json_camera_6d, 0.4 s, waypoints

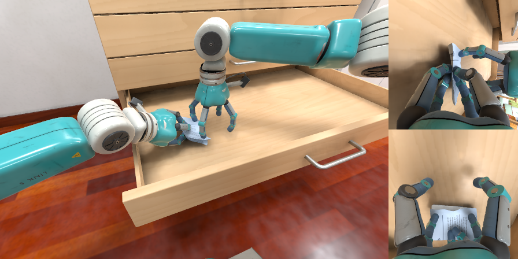R 49 -19 479, 5 76 65, -47 60 -65, 92, tips 0 -53 123, 53 0 123, 0 53 123, -53 0 123. L -27 -4 458, 54 0 84, -4 -100 3, 3, tips 0 6 124, 10 0 125, 0 -10 124, -7 0 125. Camera 607, 0 -77 -64
{"right": {"position": [0.049, -0.019, 0.479], "rotation": [0.883, 0.268, -0.385, -0.465, 0.596, -0.654], "gripper": 0.092, "thumb": [0.000, -0.053, 0.123], "index": [0.053, 0.000, 0.123], "middle": [0.000, 0.053, 0.123], "ring": [-0.053, 0.000, 0.123]}, "left": {"position": [-0.027, -0.004, 0.458], "rotation": [-0.839, 0.050, 0.541, -0.039, -0.999, 0.031], "gripper": 0.003, "thumb": [0.000, 0.006, 0.124], "index": [0.010, 0.000, 0.125], "middle": [0.000, -0.010, 0.124], "ring": [-0.007, 0.000, 0.125]}}

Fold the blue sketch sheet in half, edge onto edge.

{"right": {"position": [0.044, -0.008, 0.487], "rotation": [0.883, 0.268, -0.384, -0.466, 0.597, -0.654], "gripper": 0.092, "thumb": [0.000, -0.053, 0.123], "index": [0.053, 0.000, 0.123], "middle": [0.000, 0.053, 0.123], "ring": [-0.053, 0.000, 0.123]}, "left": {"position": [-0.027, -0.004, 0.458], "rotation": [-0.839, 0.050, 0.541, -0.040, -0.999, 0.031], "gripper": 0.000, "thumb": [0.000, -0.021, 0.104], "index": [-0.028, 0.000, 0.093], "middle": [0.000, 0.026, 0.094], "ring": [0.028, 0.000, 0.092]}}
